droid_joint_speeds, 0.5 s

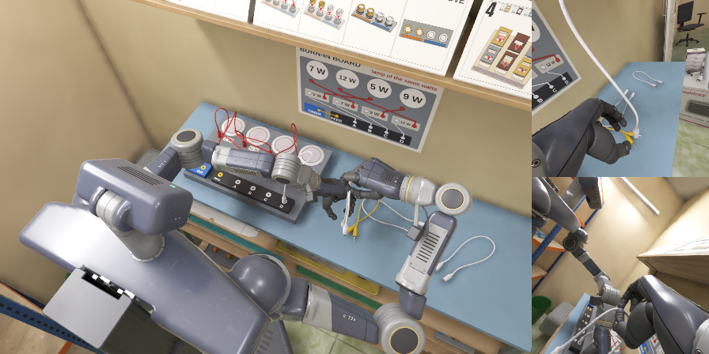R joints 72 77 -51 78 148 -101 -58, 392 -276 355, 0 65 -76, 0 76 65, 0, tips 18 39 106, 19 51 108, 6 45 63, -11 43 56, -22 42 51. L joints -7 77 -81 75 64 -51 47, 439 -255 129, -21 -31 -93, -73 68 -6, 24, tips 15 -27 124, 24 -66 125, 6 -66 125, -10 -40 66, -21 -39 60. Torso joints 526. Base. Camera -112 -419 1202, 44 33 -83, 47 -88 -9

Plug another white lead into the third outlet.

[0.00, 0.00, 0.00, 0.00, 0.00, 0.00, 0.00, 1.00, 0.000, 0.000, 0.000, 0.000, 0.000, 0.000, 0.000, 0.000, 0.000, 0.000, 0.000, 0.000, 0.000, 0.000, 0.000, -0.03, 0.00, -0.03, 0.01, -0.02, 0.00, 0.07, 0.80, 0.000, -0.004, 0.000, 0.000, 0.004, 0.000, 0.000, 0.004, 0.000, -0.002, 0.000, 0.000, -0.001, 0.002, 0.001, 0.000, 0.000, 0.000, 0.000]
